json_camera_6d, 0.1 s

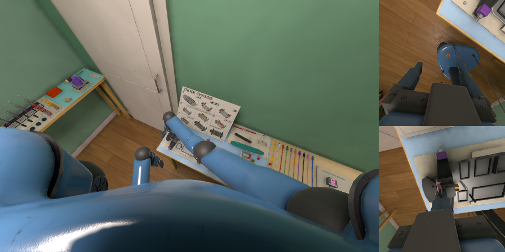R -117 63 926, 0 50 87, 90 38 -21, 4. L -224 247 806, 0 49 87, 99 9 -5, 94. Base. Camera 1727, 0 -50 -87
{"right": {"position": [-0.117, 0.063, 0.926], "rotation": [0.436, -0.780, 0.449, 0.900, 0.380, -0.213], "gripper": 0.004}, "left": {"position": [-0.224, 0.247, 0.806], "rotation": [0.109, -0.864, 0.492, 0.994, 0.095, -0.054], "gripper": 0.094}, "base": [0.000, 0.000, 0.000]}

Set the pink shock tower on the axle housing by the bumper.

{"right": {"position": [-0.117, 0.063, 0.926], "rotation": [0.436, -0.780, 0.449, 0.900, 0.380, -0.213], "gripper": 0.014}, "left": {"position": [-0.224, 0.247, 0.806], "rotation": [0.109, -0.864, 0.492, 0.994, 0.095, -0.054], "gripper": 0.094}, "base": [0.000, 0.000, 0.000]}
